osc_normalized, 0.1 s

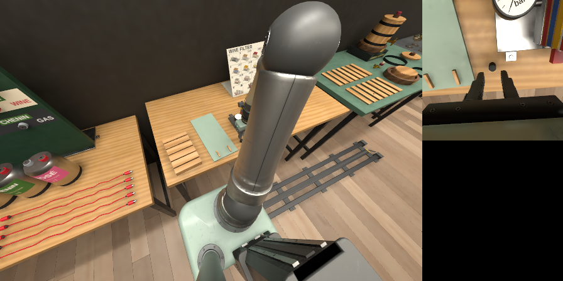R 332 -220 63, -1 0 -100, 0 -100 0, 30. Base. Camera -3 121 676, 51 -23 -83, -41 -91 0

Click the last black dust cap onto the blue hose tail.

[0.000, 0.000, 0.000, 0.000, 0.000, 0.000, 0.46, 0.000, 0.000, 0.000]
